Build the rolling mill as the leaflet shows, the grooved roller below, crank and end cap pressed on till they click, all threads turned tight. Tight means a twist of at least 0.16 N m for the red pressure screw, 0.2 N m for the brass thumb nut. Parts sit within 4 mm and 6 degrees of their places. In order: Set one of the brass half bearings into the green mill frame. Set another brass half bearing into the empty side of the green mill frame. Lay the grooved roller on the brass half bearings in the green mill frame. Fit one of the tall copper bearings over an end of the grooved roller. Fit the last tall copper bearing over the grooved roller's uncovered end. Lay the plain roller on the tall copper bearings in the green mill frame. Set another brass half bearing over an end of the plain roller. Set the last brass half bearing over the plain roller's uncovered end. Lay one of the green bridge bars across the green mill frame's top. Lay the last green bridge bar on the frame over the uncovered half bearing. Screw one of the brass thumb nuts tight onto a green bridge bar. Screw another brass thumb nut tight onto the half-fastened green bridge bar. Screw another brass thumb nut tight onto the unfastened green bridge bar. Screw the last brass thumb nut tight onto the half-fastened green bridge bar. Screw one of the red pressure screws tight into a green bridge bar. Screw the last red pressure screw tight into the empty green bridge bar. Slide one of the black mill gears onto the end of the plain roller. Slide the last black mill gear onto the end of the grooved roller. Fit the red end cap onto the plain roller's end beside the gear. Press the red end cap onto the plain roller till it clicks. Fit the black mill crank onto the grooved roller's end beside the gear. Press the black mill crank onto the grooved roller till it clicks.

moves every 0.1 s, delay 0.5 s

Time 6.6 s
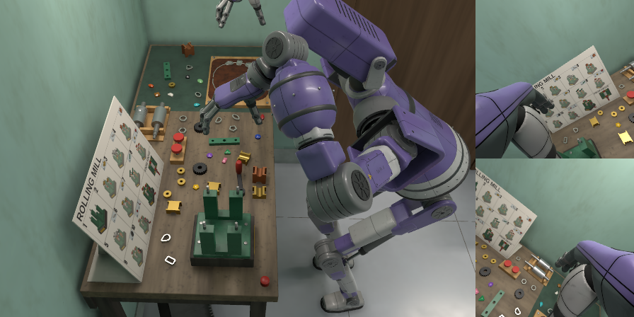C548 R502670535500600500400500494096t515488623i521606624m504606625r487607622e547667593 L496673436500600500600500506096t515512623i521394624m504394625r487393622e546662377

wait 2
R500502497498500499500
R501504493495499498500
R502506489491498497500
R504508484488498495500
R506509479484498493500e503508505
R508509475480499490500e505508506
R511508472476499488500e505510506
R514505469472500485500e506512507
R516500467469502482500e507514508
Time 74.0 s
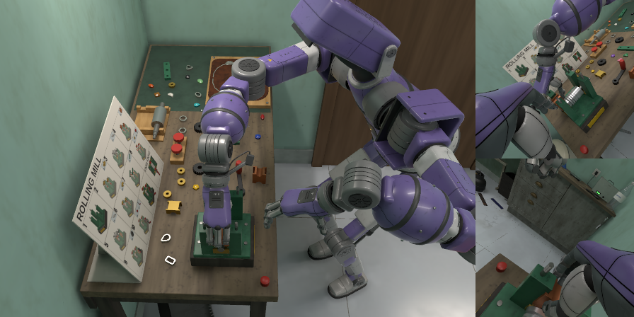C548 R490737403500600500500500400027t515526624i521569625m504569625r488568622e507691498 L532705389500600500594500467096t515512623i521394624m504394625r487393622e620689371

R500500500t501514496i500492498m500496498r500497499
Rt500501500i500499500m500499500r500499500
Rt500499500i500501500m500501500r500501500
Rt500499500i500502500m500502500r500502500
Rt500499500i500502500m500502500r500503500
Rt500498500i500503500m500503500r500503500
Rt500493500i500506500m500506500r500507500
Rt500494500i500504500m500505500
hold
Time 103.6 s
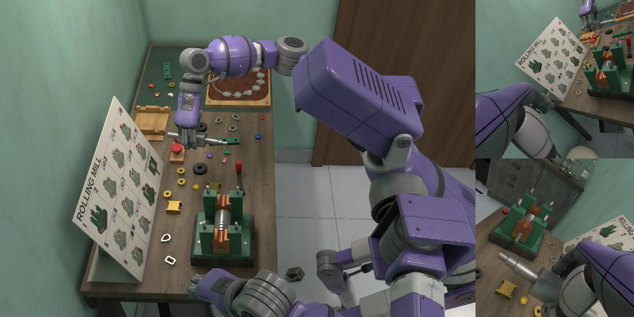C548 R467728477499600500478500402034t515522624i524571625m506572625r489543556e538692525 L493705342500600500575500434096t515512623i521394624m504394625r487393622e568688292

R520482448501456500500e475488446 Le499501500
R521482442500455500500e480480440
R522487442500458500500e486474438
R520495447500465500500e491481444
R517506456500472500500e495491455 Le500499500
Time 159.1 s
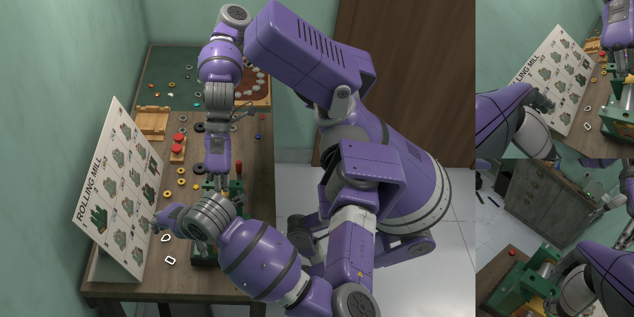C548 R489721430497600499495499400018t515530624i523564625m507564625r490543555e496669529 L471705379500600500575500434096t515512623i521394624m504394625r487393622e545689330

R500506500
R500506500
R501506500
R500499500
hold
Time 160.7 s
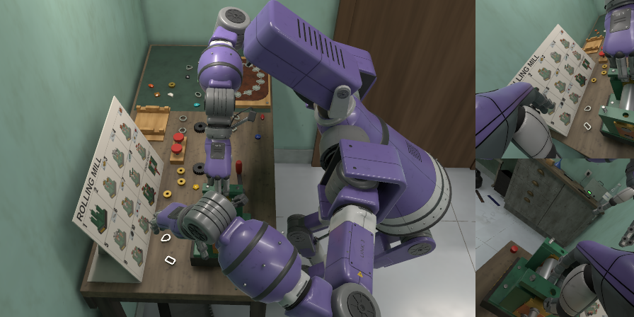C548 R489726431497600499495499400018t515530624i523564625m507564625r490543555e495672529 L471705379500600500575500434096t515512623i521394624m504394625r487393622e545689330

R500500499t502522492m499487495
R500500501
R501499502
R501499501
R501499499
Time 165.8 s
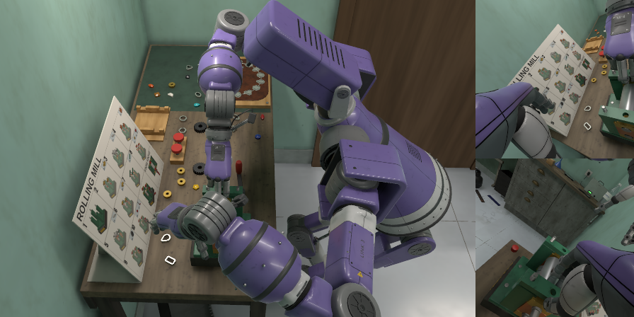C548 R489728431497600499495499400018t515531624i523564625m506564626r490543555e494674529 L471705379500600500575500434096t515512623i521394624m504394625r487393622e545689330

Rt500502500i500499500m500498500
Rt500499500i500501500m500501500
Rt500499500i500501500m500501500
Rt500498500i500502500m500502500
Rt500498500i500502500m500502500
Rt500493500i500507500m500506500r500499503
Rm500505499r500499505
Ri500503500r500499506
Rr500499506
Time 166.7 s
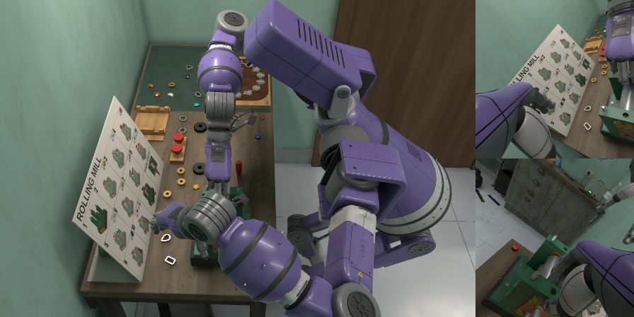C548 R489729431497600499495499400022t514529624i524566626m506566626r490543555e494674529 L471705379500600500575500434096t515512623i521394624m504394625r487393622e545689330

R500494500t501500500r500499505
R500482500r500499504
R497472502e505486502
R491470506
R482478511
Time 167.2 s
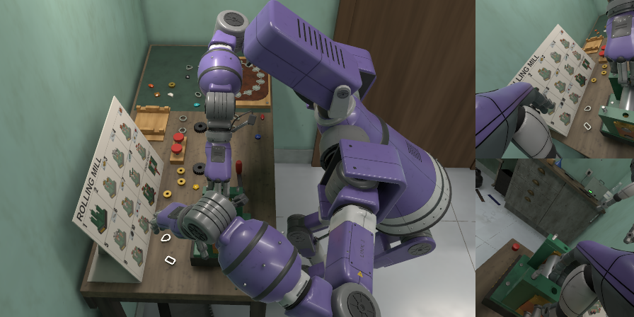C548 R489729431497600499495499400035t514522624i524573626m506572625r490542560e494674529 L471705379500600500575500434096t515512623i521394624m504394625r487393622e545689330

R472491517500500499500
R464506523
R457522528500499499500e500524514
R453534530501499499500e499528512
R453542529e498529507
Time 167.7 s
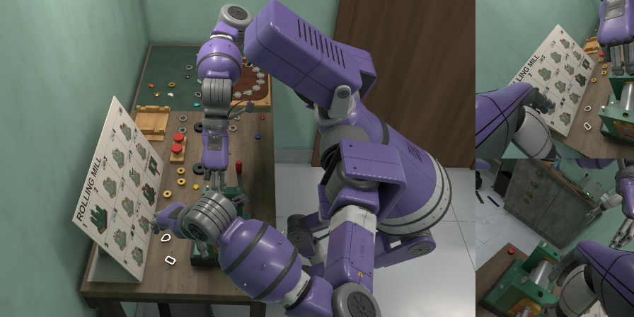C548 R487718433496600499495499400035t515522624i524572626m506572625r490540566e496670530 L471705379500600500575500434096t515512623i521394624m504394625r487393622e545689330

R457545527500500499500e497530503
R460550525
R464553523
R470555518501499500500
R478552514e497527491
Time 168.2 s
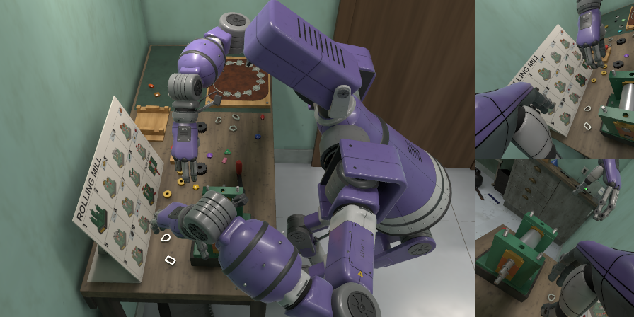C548 R466727446499600499496499400035t515522624i524572626m506572625r490540566e496680537 L471705379500600500575500434096t515512623i521394624m504394625r487393622e545689330

R486545509e499520493
R493533504
R498516501
hold
hold
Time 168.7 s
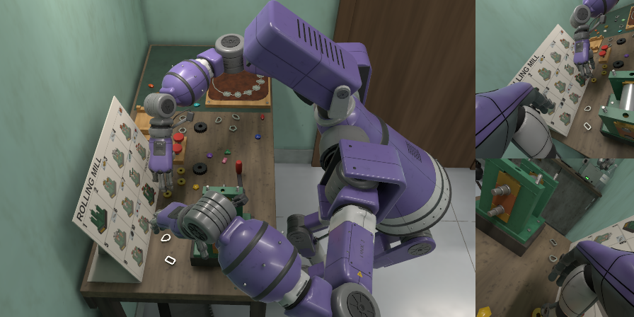C548 R448754457501600500497500400035t515522624i524572626m506572625r490540566e495697536 L471705379500600500575500434096t515512623i521394624m504394625r487393622e545689330

hold
hold
hold
R500502500
R499504500
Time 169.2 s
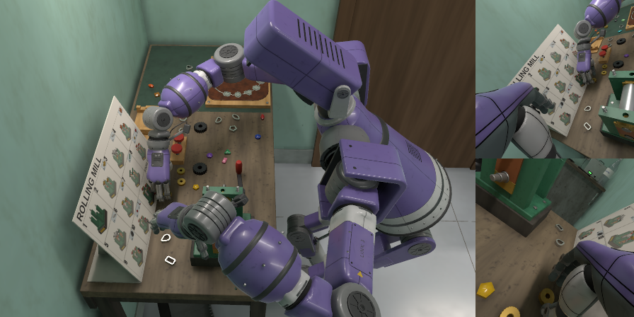C548 R445765459500600500497500400035t515522624i524572626m506572625r490540566e494704534 L471705379500600500575500434096t515512623i521394624m504394625r487393622e545689330

R499505499
R500506499
R500506500
R500506500
R500506500
R500506500
hold
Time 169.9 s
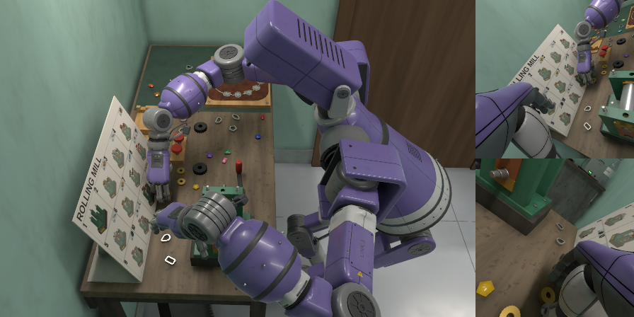C548 R445766459500600500497500400035t515522624i524572626m506572625r490540566e494705534 L471705379500600500575500434096t515512623i521394624m504394625r487393622e545689330

hold
Rt500501500i500499500
Rt500506500i500493500m500494500
Rt500512500i500488500m500488500
Rt500512500i500488500m500488500
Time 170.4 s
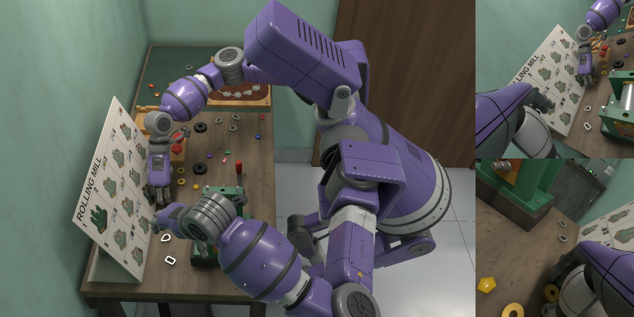C548 R445769459500600500497500400035t515522624i524572626m506572625r490540566e494707533 L471705379500600500575500434096t515512623i521394624m504394625r487393622e545689330

Rt500502500i500496500m500495500
Rt501504498i499496498m500499499
Rt501510497i499495498m500498498r500500498
Rt502516495i499493497m500495497r500500497
Rt502516495i499492497
Ri499491498m500494498r500500497
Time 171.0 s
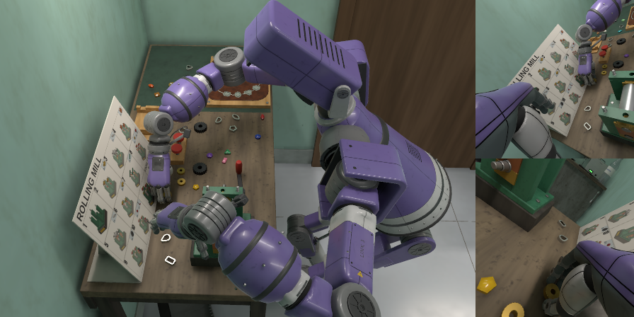C548 R445770459500600500497500400021t515529625i524564626m506564626r490540566e494707533 L471705379500600500575500434096t515512623i521394624m504394625r487393622e545689330

Ri498491498r500500497
Rt501514496
Ri498490497r500500497
hold
R501492499r500501497
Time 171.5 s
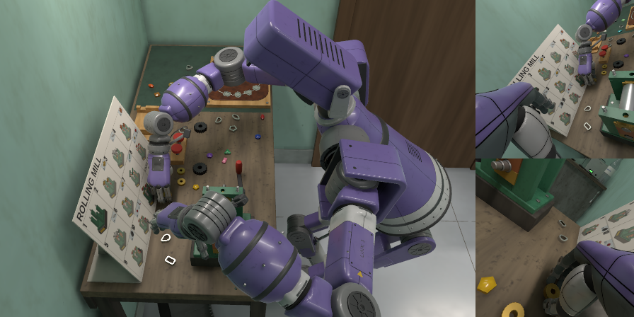C548 R445770459500600500497500400018t515530624i524563625m506563625r490540563e494707533 L471705379500600500575500434096t515512623i521394624m504394625r487393622e545689330

R501479499500499500500
R505464496500497500500
R510453491500494500500t502514496r500501499e499475503
R518446485500491500500e497471499
R524446481500490499500e497472496
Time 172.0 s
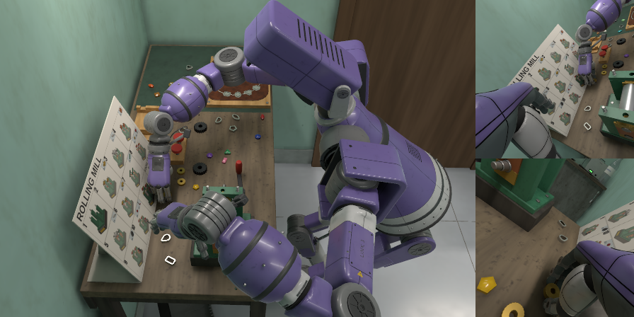C548 R445770459500600500497500400018t515530624i524564626m506563625r490540559e494707533 L471705379500600500575500434096t515512623i521394624m504394625r487393622e545689330

R529447477500489499500r499501499e497474493
R532451474500488500500e496476489
R535455471500487500500e496477486
R538458469500488499500e496477483
R538463469500490499500
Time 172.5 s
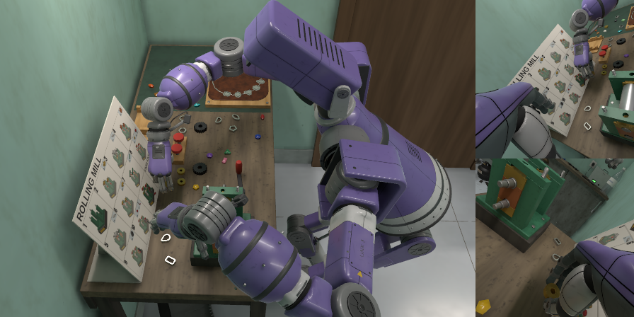C548 R449751456500600500505500400018t515530624i524563626m506563625r490542556e494697534 L471705379500600500575500434096t515512623i521394624m504394625r487393622e545689330

R536471471500492499500
R529486477500494500500
R520500484499496500500
R511506491
hold
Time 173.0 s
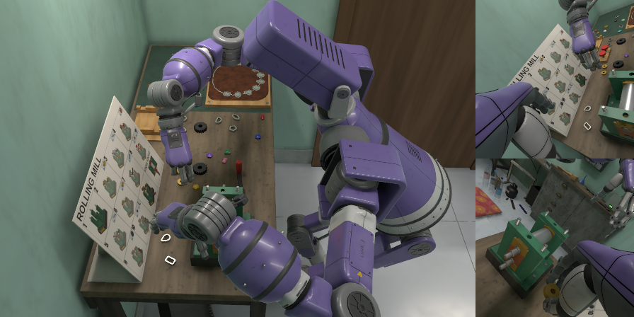C548 R466726442500600500526500403018t515530624i524563626m506563625r489543556e492684528 L471705379500600500575500434096t515512623i521394624m504394625r487393622e545689330

hold
R500500500
hold
R500501500500499499500
R499503499501499499500
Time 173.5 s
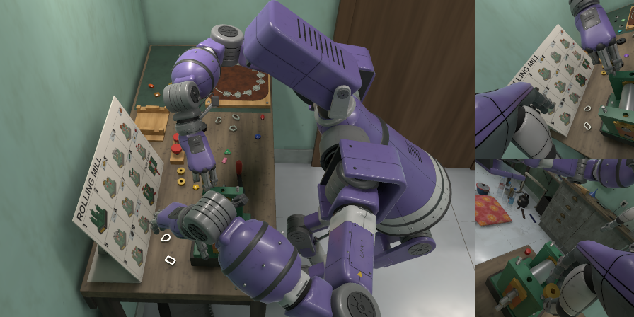C548 R479719431500600500535500406018t515530624i524563626m506563625r489543556e490681522 L471705379500600500575500434096t515512623i521394624m504394625r487393622e545689330

R499505499501500499500
R500506500
R500506500e500499500
R500505500
R500505500
R500507500
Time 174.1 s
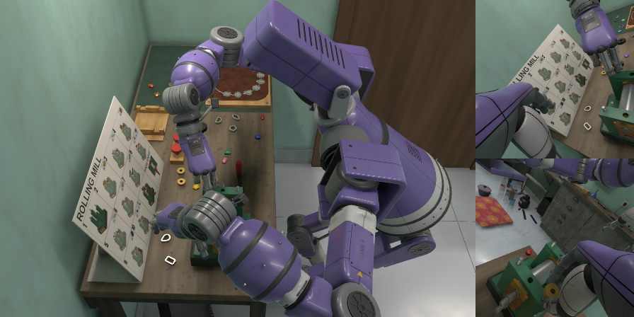C548 R479720431501600500536500407018t515530624i524563626m506563625r489543556e490682521 L471705379500600500575500434096t515512623i521394624m504394625r487393622e545689330

R500506500
R500504500
hold
R500500500
hold
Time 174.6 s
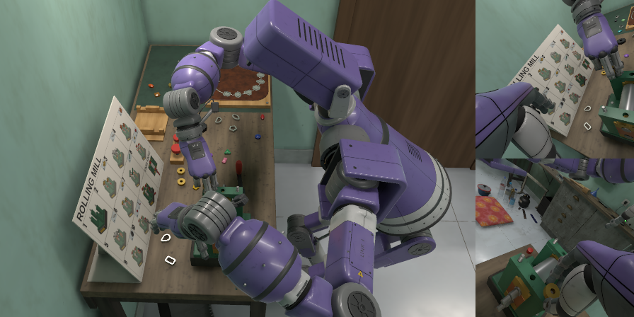C548 R479723431501600500535500406018t515530624i524563626m506563625r489543556e490682522 L471705379500600500575500434096t515512623i521394624m504394625r487393622e545689330

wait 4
Rt501511497i498492497m500496498
R501501500500500501500t500504499i499497499m500498499
Rt500499500i500501500m500501500
R501501501500500501500t500499500i500502500m500502500
R497501507t500499500i500502500m500502500
R492500512t500498500i500502500m500503500
R484500508t500495500i500506500m500505500r500499502
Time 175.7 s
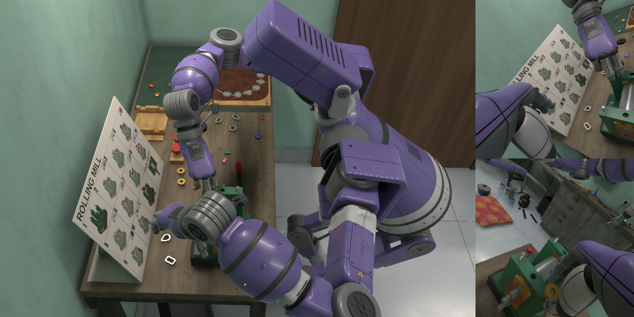C548 R479725431501600500535500406018t515530624i524563626m506563625r489543556e490683522 L471705379500600500575500434096t515512623i521394624m504394625r487393622e545689330

R477501504i499502499r500499505
R475501515i498497498m500500499r501497506
R481501528i497491498r501498506
R500500523i498486498r500499505e506498519
R519499508i500489498r500500504
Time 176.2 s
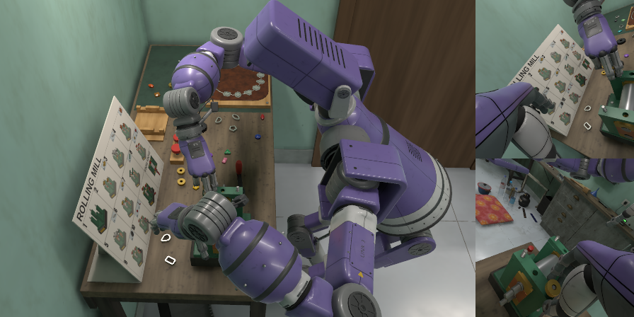C548 R479725432500600500536500407028t515527624i525570627m506570626r489543556e490683523 L471705379500600500575500434096t515512623i521394624m504394625r487393622e546689330

R529499501i501498500
R530500502i501502501
R531503486m501505502
R524503468i500502501m502511504e492494475
R502503475m501514505e493496478
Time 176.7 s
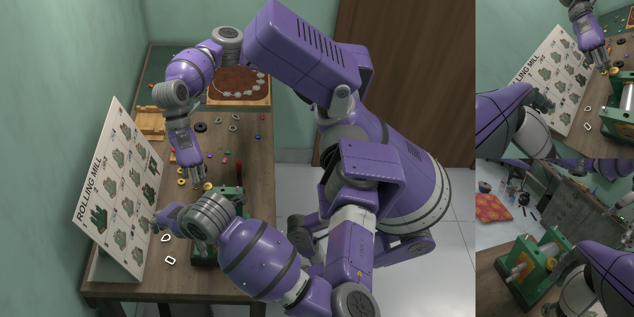C548 R472725441500600500535500406033t515523624i523570624m506571625r490540564e491685527 L471705380500600500575500434096t515512623i521394624m504394625r487393622e545689330

R479503495m501514505e497503492
R468501504m500501501e497504492
R468500500m500497499
R471500511i499496499m499492498
R479501526i498488499
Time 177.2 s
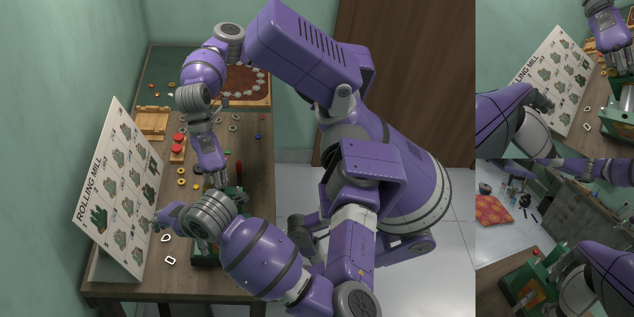C548 R485724434500600500535500406032t515523624i524571625m506568624r490540566e492683528 L471705380500600500575500434096t515512623i521394624m504394625r487393622e545689330

R498500524i499485498m500499500
R519499509i500489498
R530499502i500499500e505496513
R531500501i500503501e506493514
R531503485m501505501e499494495
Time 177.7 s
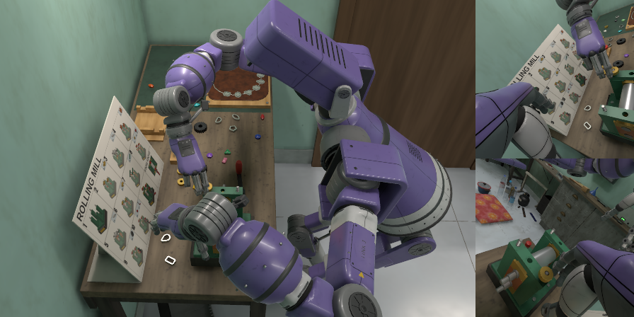C548 R471725436500600500535500406039t515523624i523583626m506571625r490540566e490684523 L471705379500600500575500434096t515512623i521394624m504394625r487393622e546688330

R523503468m501511503e492494475
R502503475m501514504
R479503496m501515505
R468500503m500502501
R468500500m499497499
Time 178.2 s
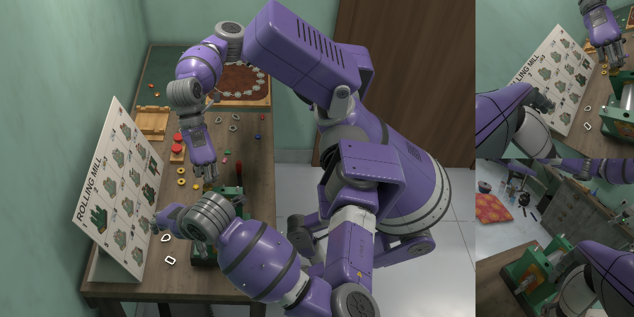C548 R479724441500600500534500406028t515523624i523569625m505562622r490540566e493683531 L470705379500600500575500434096t515512623i521394624m504394625r487393622e545689330

R471500511m499492498
R479501526i498489498e504502515
R499501524i499485498m500499500e506498519
R519500509e505497514
R529499501i500499500e505497513
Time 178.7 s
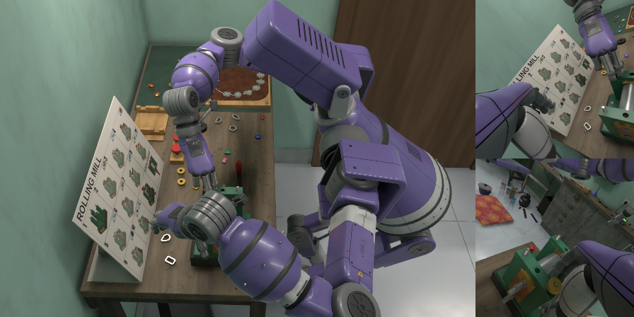C548 R477725434501600500536500407040t515523624i525579626m507576627r490540566e491684524 L471705380500600500575500434096t515512623i521394624m504394625r487393622e545689330

R530500502i500503501e505496512
R531501486e499494495
R527502467m502510503e493493477
R516503469m501513504
R503503484m501516505
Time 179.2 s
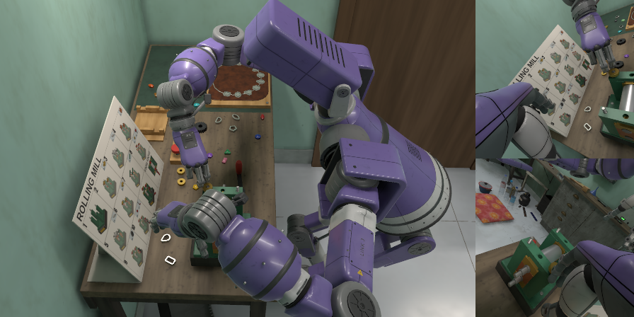C548 R475725440500600500535500406030t515523624i523567624m505569625r490540566e492685528 L471705380500600500575500434096t515512623i521394624m504394625r487393622e545689330

R493501499m500502501
R488499502m500497500
R490500500m499496499
hold
hold
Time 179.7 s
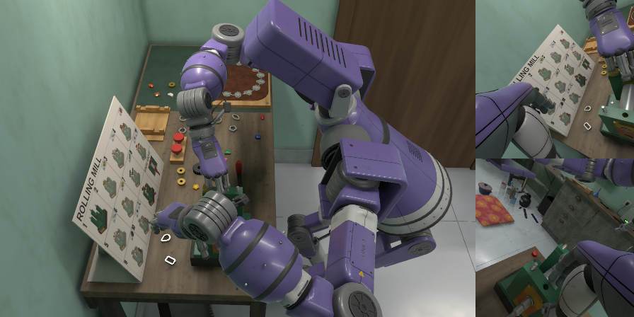C548 R486725431500600500535500406034t515523624i523571626m507572625r490540566e491682525 L471705379500600500575500434096t515512623i521394624m504394625r487393622e546688330

hold
R493499504
R485500507
R478500504
R474500501
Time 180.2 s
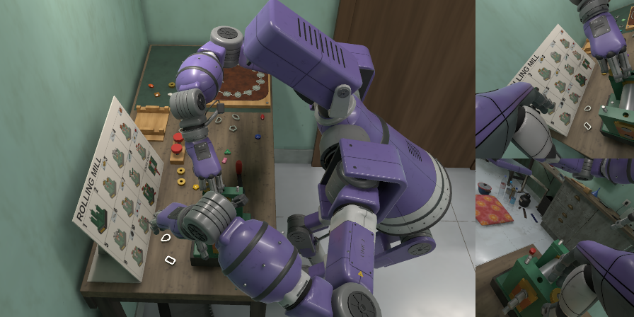C548 R482725432500600500535500406033t515523624i523571626m506571625r490540566e491683524 L471705379500600500575500434096t515512623i521394624m504394625r487393622e546688330

R473500513m500496499
R478501527i499490499m500499500e504501515
R496501524i500487498
R512500509i500493499
R520499501i500501500
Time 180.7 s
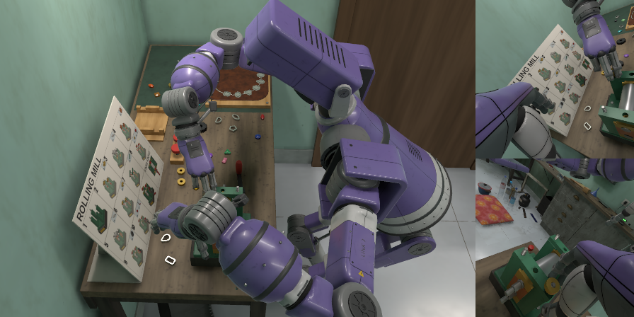C548 R477725433501600500536500407037t515523624i525577626m506572626r490540566e490684523 L471705379500600500575500434096t515512623i521394624m504394625r487393622e546688330

R520500502
R521500505
R524502503
R524502485m502506502e498494493
R520502468m502507502e493492478
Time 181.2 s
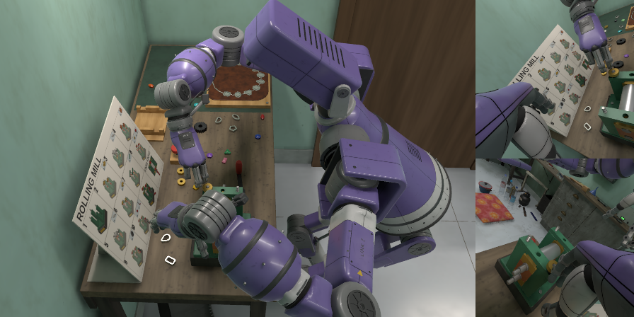C548 R473725440500600500535500406032t515523624i523568625m506571625r490540566e491685528 L471705380500600500575500434096t515512623i521394624m504394625r487393622e545689330

R512502470m501509503
R503501484m500503501
R494500496m499499500
R487500501
R483500504
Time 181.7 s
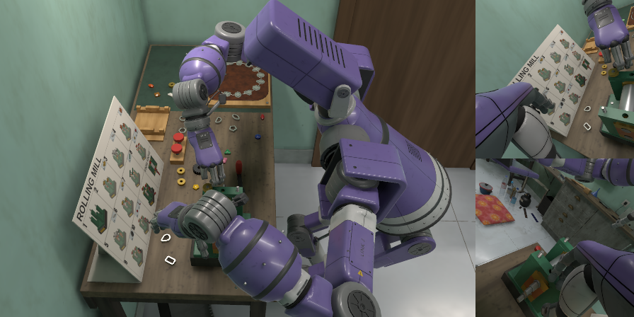C548 R483725440500600500535500406030t515523624i524571625m506565623r490540566e493684531 L471705380500600500575500434096t515512623i521394624m504394625r487393622e545689330

R481500507
R478500503
R474500501m500497499e497501490
R473500513e501501503
R479501527i498490499e504501515
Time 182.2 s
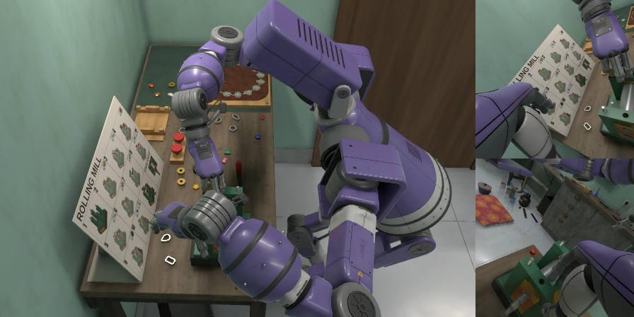C548 R482725432500600500535500406033t515523624i524571625m506572626r490540566e491683524 L471705379500600500575500434096t515512623i521394624m504394625r487393622e545689330

R495501524i498485499
R512500510i500489499
R520499501i500499500
R521500502i501503500
R521500505
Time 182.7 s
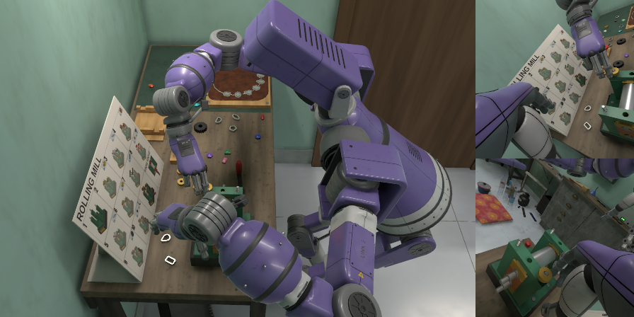C548 R471725435500600500535500406039t515523624i524582626m506571625r490540566e490684523 L471705379500600500575500434096t515512623i521394624m504394625r487393622e546689330

R524502503m501504501
R523502485m502507502e498495493
R519502468m501507502e493491478
R512502470m501509503e493493477
R504502485m500503501e496499487
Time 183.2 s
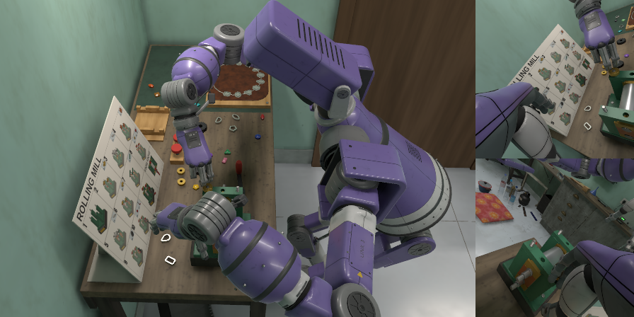C548 R477725441500600500535500406030t515523624i524570625m505566624r490540566e492684530 L470705379500600500575500434096t515512623i521394624m504394625r487393622e545689330

R494499496m500499500
R487499501m499498499
R483500504
R481500507
R477500503
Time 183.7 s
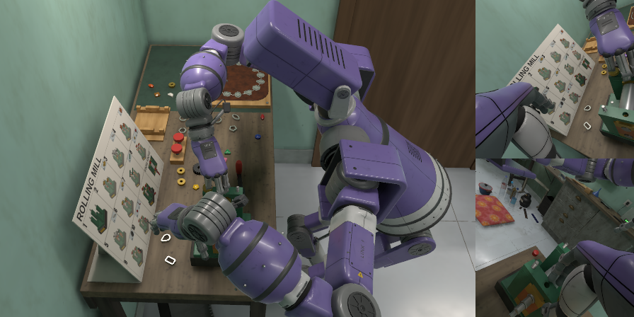C548 R486725432500600501535500406034t515523624i524571625m507573626r490540566e491682526 L471705379500600500575500434096t515512623i521394624m504394625r487393622e545689330

R474500500m500497500
R474501513e500501501
R479501528i497490499e505500517
R495501525i498486499
R512500511i500487499
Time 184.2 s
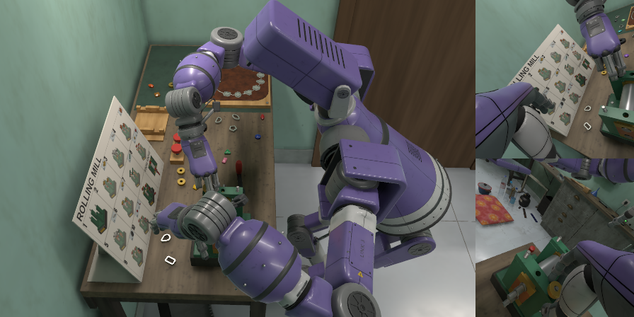C548 R479725433501600500536500407036t515523624i524573626m506575626r490540566e491684524 L471705379500600500575500434096t515512623i521394624m504394625r487393622e545689330

R520499501i500499500
R520500501i501503500
R521500505
R523502506m501504501
R516503504m502506502
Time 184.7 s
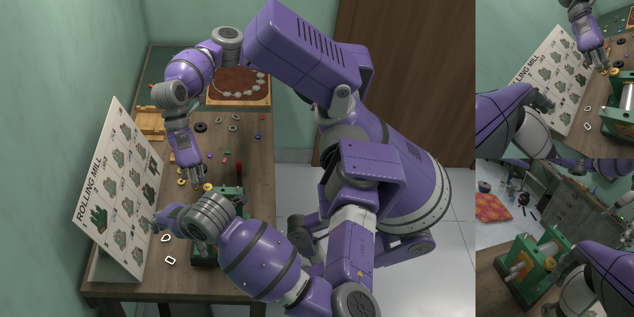C548 R471725441500600500535500406032t515523624i523569625m506571625r490540566e491685527 L471705380500600500575500434096t515512623i521394624m504394625r487393622e546689330

R507502501m501507502
Rm501503500
Rm500501500
R501500496m499500500
R507500481m499499500e495495486
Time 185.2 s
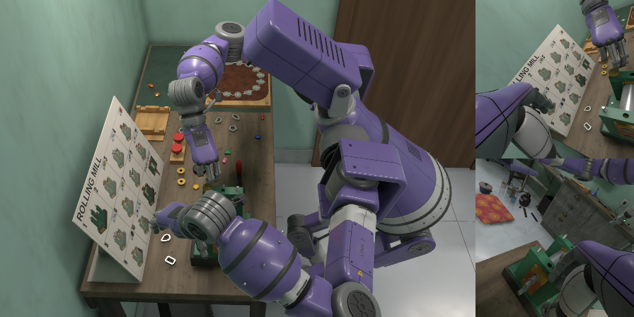C548 R480724442500600500535500406031t515523624i524571625m506566624r490540566e493684532 L471705380500600500575500434096t515512623i521394624m504394625r487393622e545689330

R512500468e492493476
R503500471e492495475
R492501484t500502500i500498500m500498500e495500484
R485501495497500499500t500508500i500492500m500491500e498507496
R486501498494500498500t500511500i500489500m500488500e499511501
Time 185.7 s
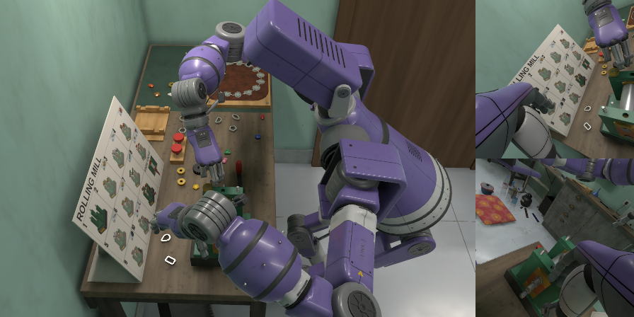C548 R483725441500600500535500406033t515523624i524571625m507570625r490540566e493685532 L471705380500600500575500434096t515512623i521394624m504394625r487393622e546689330

R491502499t500502500i499498500m500499500
Rt501511497i499497499m500495497r500500499
Rt501523491i498492496m499489494r500500497
Rt501526490i498489496m499487494
R500500499500501500500t502528488i498487495m499485493r500500497
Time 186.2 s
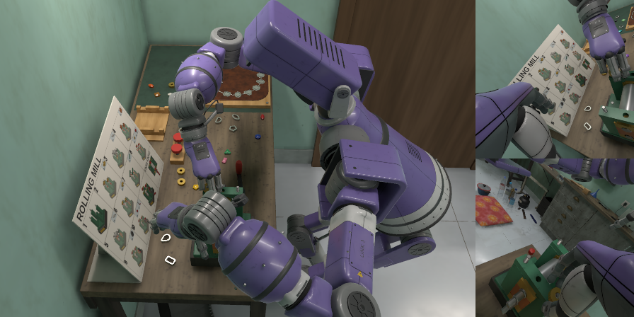C548 R481725431501600498535498407024t515527624i524566625m506566626r490540566e490684524 L471705379500600500575500434096t515512623i521394624m504394625r487393622e545689330

R500499499500508500500t501527488r500500497
R500499499499514500500t501530487i498484495m500483493
R500499499499518501500r500500497
R500499499500519501500i498485495
R500499499500520500500r500501497e506482509
